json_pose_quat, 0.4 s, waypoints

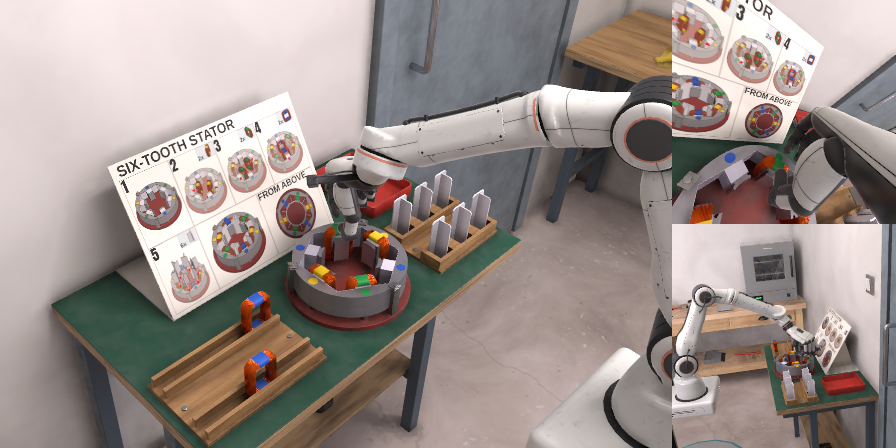R 695 120 86, 4 -1 -100, 88 -48 4, 16, tips 24 40 155, 25 93 157, 9 61 105, -14 57 92, -31 57 83. Base. Camera -103 924 961, 56 -56 -61, -68 -73 4
{"arm": {"position": [0.695, 0.120, 0.086], "rotation": [0.014, 0.861, 0.508, 0.013], "gripper": 0.016, "thumb": [0.024, 0.040, 0.155], "index": [0.025, 0.093, 0.157], "middle": [0.009, 0.061, 0.105], "ring": [-0.014, 0.057, 0.092], "little": [-0.031, 0.057, 0.083]}, "base": [0.000, 0.000, 0.000]}

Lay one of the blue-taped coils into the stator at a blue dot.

{"arm": {"position": [0.666, 0.276, 0.104], "rotation": [0.017, 0.766, 0.642, 0.018], "middle": [0.009, 0.062, 0.106], "ring": [-0.014, 0.057, 0.094], "little": [-0.031, 0.056, 0.084]}}
